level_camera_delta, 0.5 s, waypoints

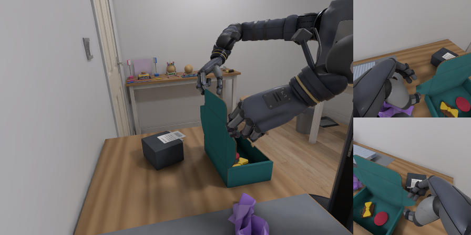R 120 196 729, 13 87 -47, -95 -2 -30, 25, tips 15 27 124, 23 68 125, 6 68 125, -10 41 65, -21 39 58. L 143 203 418, -8 83 54, 99 1 14, 29, tips 15 -25 124, 24 -69 125, 6 -69 126, -10 -40 66, -21 -39 60. Base. Camera 413, -3 37 93, 100 7 0

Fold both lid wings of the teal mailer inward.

R454513504489515494504t500497501i500502500m500502500r500500501l500499501 L487506501502496500501t500501500i500500500m500500500r500500500l500500500 B500500500
